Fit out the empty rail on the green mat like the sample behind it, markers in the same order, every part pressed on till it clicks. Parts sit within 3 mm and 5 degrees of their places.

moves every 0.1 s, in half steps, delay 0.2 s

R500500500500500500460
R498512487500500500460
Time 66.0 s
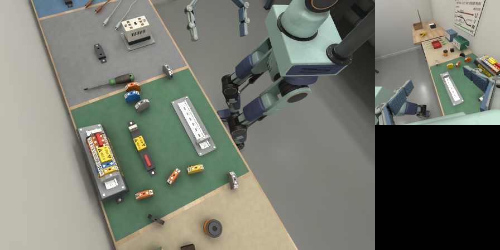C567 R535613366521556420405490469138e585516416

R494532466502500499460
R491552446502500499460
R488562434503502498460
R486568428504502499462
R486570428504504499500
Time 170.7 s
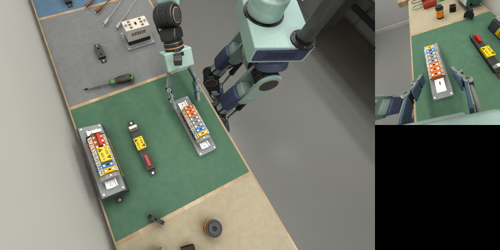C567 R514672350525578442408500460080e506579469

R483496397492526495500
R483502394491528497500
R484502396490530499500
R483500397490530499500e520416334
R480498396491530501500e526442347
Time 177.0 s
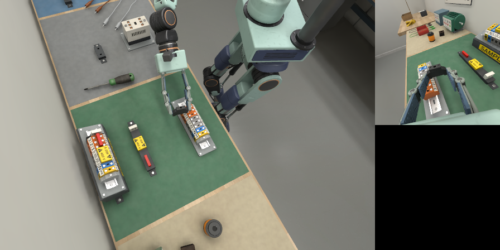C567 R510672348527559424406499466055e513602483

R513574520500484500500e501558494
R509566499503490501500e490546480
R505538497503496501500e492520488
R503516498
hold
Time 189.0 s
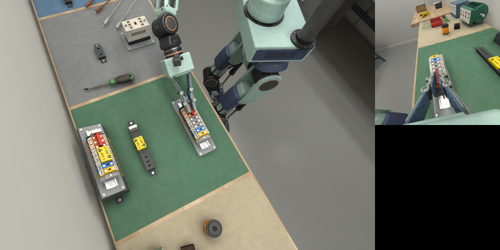C567 R520678346537561430411500454009e507604476

R500496500
hold
hold
R500496500501500502518
hold
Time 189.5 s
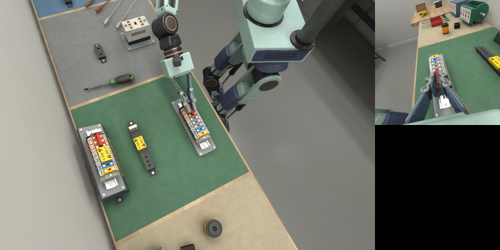C567 R520678346537561430412500453009e507603476

hold
hold
hold
hold
hold
hold
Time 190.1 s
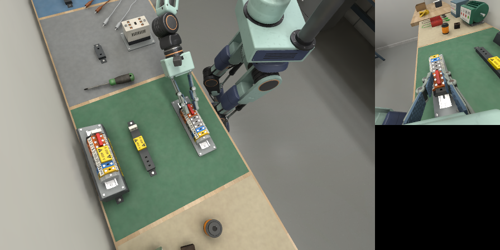C567 R520677346537562430412500453027e507602476

R491474494502500499526e499494498
R477452486
R448460472
R424480457
R413492447500500500500e467520443
R410498446501500502500e468522437
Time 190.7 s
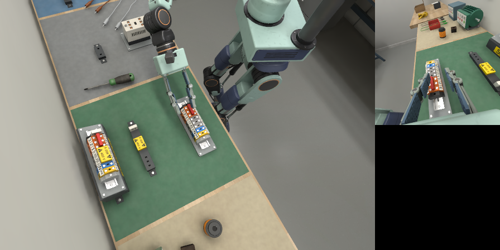C567 R509669340537562431412501453053e504600470

R408502448
R408502448501502502500e473522429
R411504448e476522427
R412512450502502503500e480520425
R431538459
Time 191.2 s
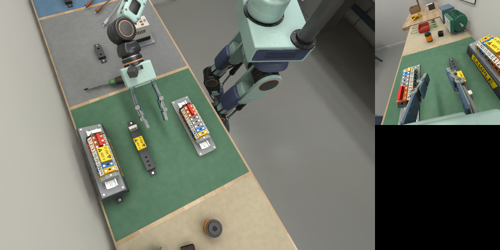C567 R484669326537563432412501453053e496606451

R450556471
R474554486
R493536497
R500518500
R500506500501502502500
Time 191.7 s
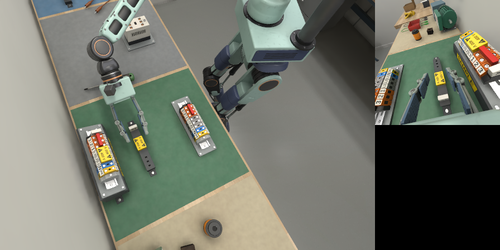C567 R473680319537564432412501453053e494614438

hold
hold
hold
R505522492
R509542485502500499500
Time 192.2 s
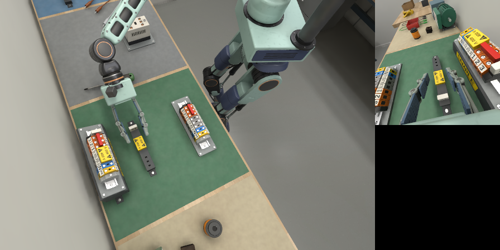C567 R473680319535564432411500454053e494614439

R511540483e502526482
R508526490e503518493
R505514497e502508499
Re500502500
hold
